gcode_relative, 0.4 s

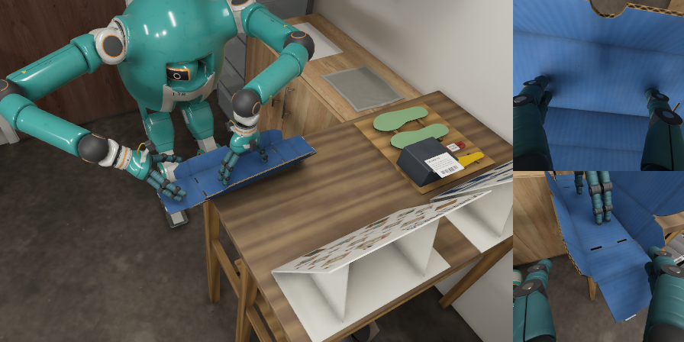R 525 -199 889, 32 79 -53, 94 -32 10, 126, tips 0 -75 145, 12 74 147, -12 74 147. L 571 -12 877, 5 0 -100, -11 99 0, 126, tips 0 75 146, 12 -75 146, -12 -74 146. Base. Camera 1222 -403 1716, -56 37 -74, 49 87 7

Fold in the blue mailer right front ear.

T2 G91 G1 X-15.0 Y36.9 Z0.0 A0.2 B0.0 C-0.3 S126.1
